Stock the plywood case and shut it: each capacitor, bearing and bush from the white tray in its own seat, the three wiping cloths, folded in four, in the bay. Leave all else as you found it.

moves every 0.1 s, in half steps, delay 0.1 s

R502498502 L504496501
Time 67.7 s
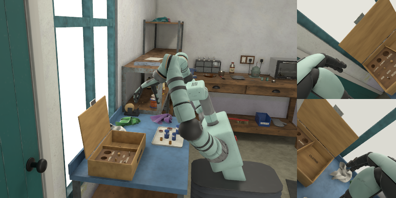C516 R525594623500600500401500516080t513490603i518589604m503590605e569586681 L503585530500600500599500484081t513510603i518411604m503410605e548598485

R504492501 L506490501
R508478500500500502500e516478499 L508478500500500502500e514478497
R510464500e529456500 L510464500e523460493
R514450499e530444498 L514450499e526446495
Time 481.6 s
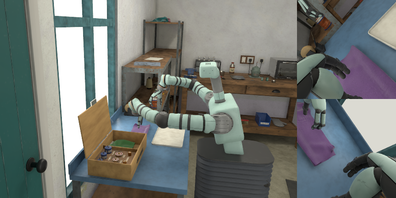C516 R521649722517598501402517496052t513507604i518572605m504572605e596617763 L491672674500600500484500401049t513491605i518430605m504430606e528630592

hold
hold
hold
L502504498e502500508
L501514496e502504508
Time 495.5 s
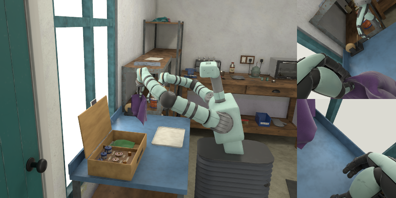C516 R514642721507596473400506496044t513511604i518568605m503569605e600618765 L491615666497600506530506405000t512463602i516452604m504454604e533596580

R489482498483502507500t500499500m500499500 L498468490503478504500
R489484498483502505500 L498470490503478505500
R489486498483502505500 L498470490503478505500
R489486496485502505500t500501500m500499500 L498470488501478504500
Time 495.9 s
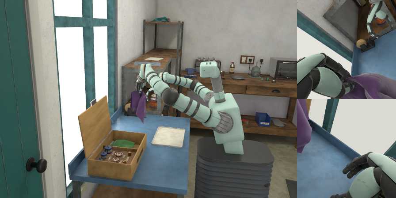C516 R511639721503592460400502497045t513510604i518568605m503568605e600620765 L490609664493599507545510411000t512463602i516452604m504454604e536591578

R489486494484502503500i500499500 L498470490503478504500
R490486492482502502500 L498472490503480505500
R490488492482502502500 L498470490503480505500
R490488492482500502500m500499500 L498470490501478506500
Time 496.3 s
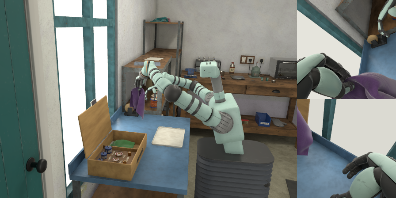C516 R508637719501586448400500499044t513511604i518567605m503568605e599621765 L489603662488599507559513420000t512463602i516452604m504454604e538586577

R490488492482500502500 L498470490501478506500e517476505
R490488490482500500500t500501500e487508496 L498472490503478505500
R490486490482500500500 L498470490503478504500
R490486490482500502500i500499500 L498470490503478504500
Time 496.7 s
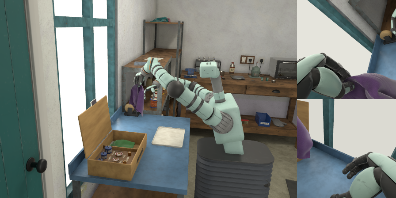C516 R506635718501577437400500499043t513511604i518567605m503567605e597623764 L488597661484598506571516431000t512463602i516452604m504454604e542580578

R490490490482500502500 L498472490503478505500
R490490490482500500500 L498472490501478506500
R490488490482500500500 L498470490503478505500
R491488487484500501500t500501500m500499500 L500470492503478505500
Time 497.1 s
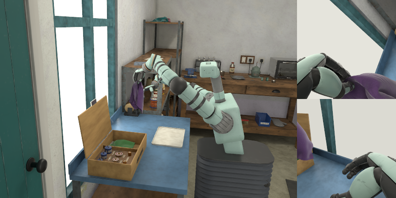C516 R503633716501568426400500498042t513512604i518566605m503567605e595626764 L486592659479598505581520445000t512463602i516452604m504454604e545576579

R492488489484500501500t500501500m500499500 L500470492503480505500
R490488490482500500500t500505500i500497500m500498500 L498472490501480506500
R489488488482500500500t500501500i500499500m500499500 L498472490501478504500
R492488489484502501500 L498474490503480504500
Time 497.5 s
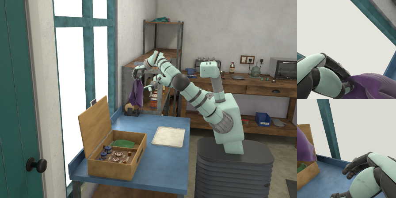C516 R500630713501557418400500498038t513514605i518565605m504565605e593629763 L486586658475597503588524458000t512463602i516452604m504454604e549572583

R494490491486500501500 L500476492503484504500
R496492493490500500500 L500482492501488504500
R497494495492500500500 L501488494501490504500
L501492496
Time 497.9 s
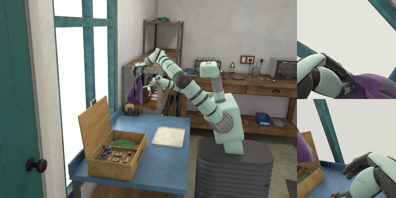C516 R499629712501550413400500499039t513513604i518565605m504565605e591631762 L485583657472596501591527468000t512463602i516452604m504454604e551571585

R501496496
hold
hold
hold
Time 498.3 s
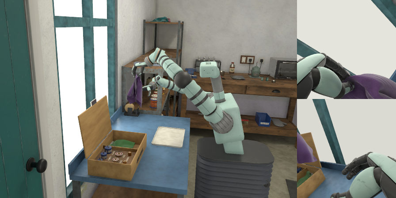C516 R499629712501550413400500498039t513513604i518565605m504565605e591631762 L485582657472596501591527468000t512463602i516452604m504454604e551570585

hold
L504498497
hold
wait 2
R504492497 L505492497
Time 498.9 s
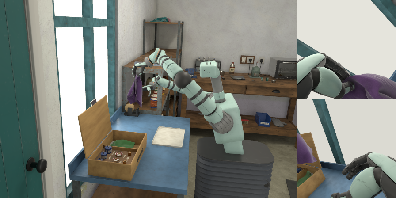C516 R499629712501550413400500499039t513513604i518565605m504565605e591631762 L485582657472596501591527468000t512463602i516452604m504454604e551570585

R505478497500500502500e495496495 L507478496e495498505
R505462497e494486489 L509462496e493490505
R505448497e495472485 L509450494e496478509
R507442496e492466481 L507444495500500502500e499476515
